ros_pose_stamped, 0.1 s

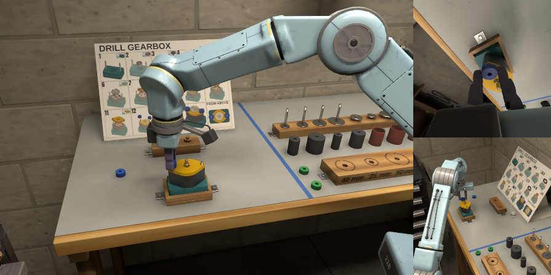R 684 -74 101, 0 0 -100, 11 -99 0, 23. Base. Camera 505 486 506, 15 -85 -50, -98 -18 1
pose: {position: {x: 0.6838, y: -0.0742, z: 0.1012}, orientation: {x: -0.999, y: -0.054, z: -0.001, w: 0.001}}
gripper: {position: 0.0234}
base: {forward: 0.0000, left: 0.0000, turn_left: 0.000}

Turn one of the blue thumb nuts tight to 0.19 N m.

pose: {position: {x: 0.6893, y: -0.0754, z: 0.1012}, orientation: {x: -0.983, y: 0.185, z: -0.001, w: 0.000}}
gripper: {position: 0.0004}
